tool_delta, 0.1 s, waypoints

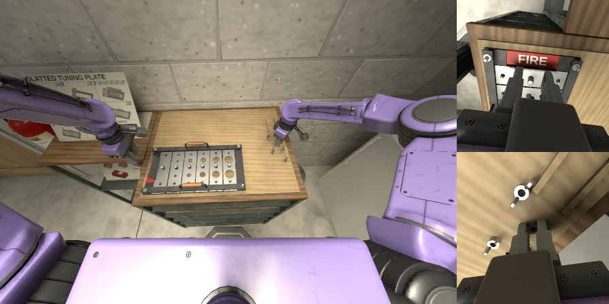R 246 608 437, 0 100 0, 65 0 76, 14. L -354 499 289, 0 100 0, 4 0 100, 28. Base. Head 0 58. Camera 629, 0 85 53, 100 0 0

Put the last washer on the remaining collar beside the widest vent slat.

R500499489500500499496 L500500500500500499500 B500500500 E499499
